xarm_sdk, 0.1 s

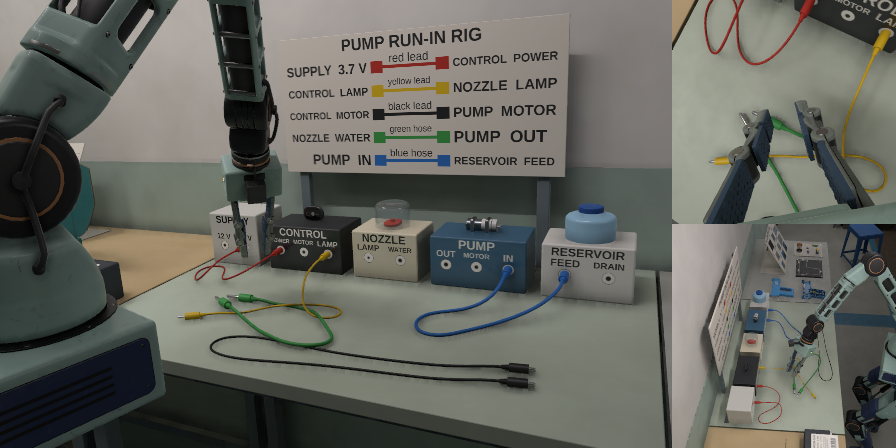R 507 256 114, 22 35 -91, 86 -52 1, 30. Base. Camera -161 -600 416, 70 67 -25, 68 -73 -6
arm.set_servo_cartesian([506.8, 256.1, 114.3, 179.4, -24.8, 59.2])
arm.set_gripper_position(184)
base.move(0.0, 0.0, 0.0)

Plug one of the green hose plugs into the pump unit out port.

arm.set_servo_cartesian([468.1, 266.5, 95.3, 180.1, -25.0, 72.4])
base.move(0.2, 0.1, 0.0)
